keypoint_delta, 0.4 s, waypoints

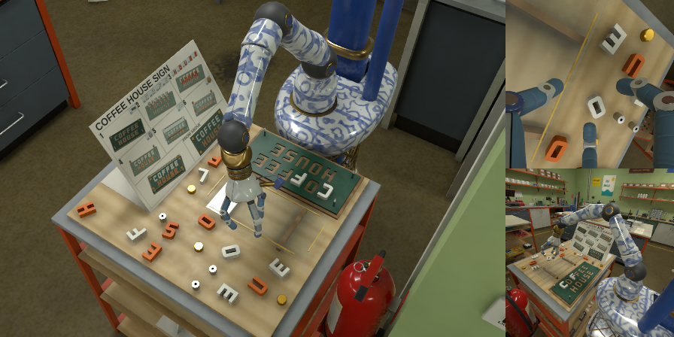R 4 1106 693, 16 92 -35, -58 -20 -79, 70, tips 0 -43 147, 37 22 147, -37 21 147. Base. Camera 1209, 1 79 62, 100 -1 0

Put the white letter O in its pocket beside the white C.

R465528457491494472485498508t500504499i496498499m504498499 B500500500
